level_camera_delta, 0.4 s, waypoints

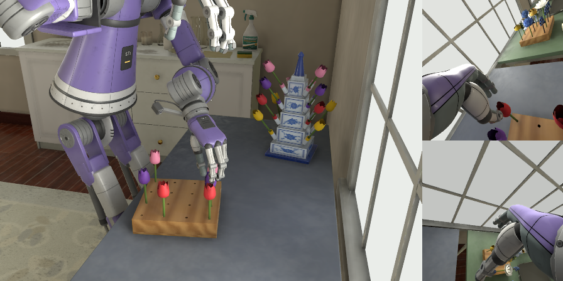R -20 96 594, 0 100 0, 73 0 -68, 96, tips 15 -12 123, 21 106 124, 4 106 125, -13 107 122. L -2 453 836, 10 98 -14, -52 18 83, 38, tips 15 -20 125, 24 -73 126, 7 -72 125, -10 -41 66. Base. Camera 622, 0 40 92, 100 -1 0

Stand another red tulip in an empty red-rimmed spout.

R500500500 L502542499500500501500t500500500i500499500m500499500r500500499 B500500500
